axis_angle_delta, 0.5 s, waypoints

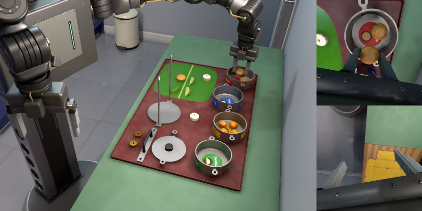R 440 -240 362, 0 0 -100, 76 65 0, 110. L 504 656 89, 0 0 -100, 99 16 0, 43. Base. Camera 950 -485 867, -48 60 -64, 78 63 1

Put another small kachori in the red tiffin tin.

right position: 0.0 0.0 0.0
left position: 0.0 -0.2 -4.4; rotation: -0.62 0.78 -0.01 0.5; gripper: 4.1
base: 0.0 0.0 0.0
